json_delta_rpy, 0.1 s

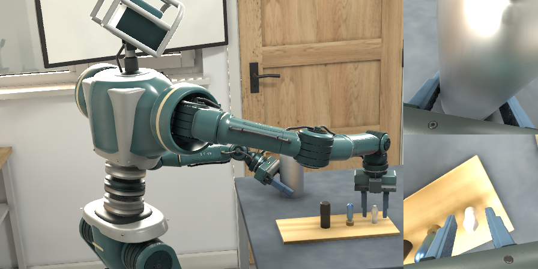R 512 -440 41, 0 -1 -100, 63 -78 1, 43. L 510 -122 27, 38 -78 -49, -90 -44 0, 74. Base. Camera -828 -1469 822, 56 77 -30, 79 -61 -6

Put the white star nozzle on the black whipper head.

{"right": {"grip": 0.11}, "left": {"grip": 0.59}}
